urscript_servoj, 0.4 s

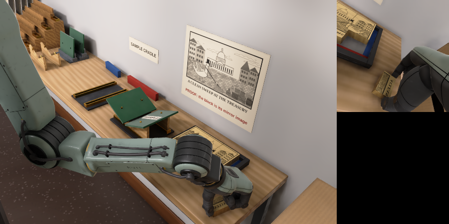R joints 88 12 94 25 -79 -43, 193 -533 27, 0 0 -100, 72 -70 0, 32, tips 19 21 149, 20 91 150, 8 52 90, -14 48 79. Torso joints 612. Base. Camera -346 -540 646, 80 25 -55, 32 -95 5
servoj([1.5445, 0.2129, 1.6441, 0.4403, -1.3813, -0.7506])
rq_move(184)
set_thumb([0.019, 0.021, 0.149])
set_index([0.020, 0.091, 0.150])
set_middle([0.008, 0.052, 0.090])
set_ring([-0.014, 0.048, 0.079])
set_torso([0.612])
set_base([0.000, 0.000, 0.0000])

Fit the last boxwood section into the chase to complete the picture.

servoj([1.5434, 0.2144, 1.6656, 0.4381, -1.4015, -0.7398])
rq_move(222)
set_thumb([0.020, 0.032, 0.148])
set_index([0.021, 0.081, 0.149])
set_middle([0.008, 0.052, 0.083])
set_ring([-0.014, 0.048, 0.073])
set_base([0.000, 0.000, 0.0001])
